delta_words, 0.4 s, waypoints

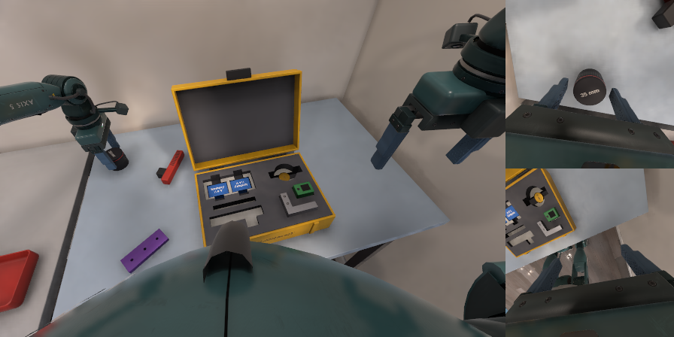R 246 234 216, 1 100 0, 100 -1 8, 110. L -414 465 435, 0 100 0, 27 0 -96, 77. Base. Head -5 50. Camera 508, 0 77 64, 100 0 0

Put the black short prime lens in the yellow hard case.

L down 3 tipaway 0 close 34 B500500500
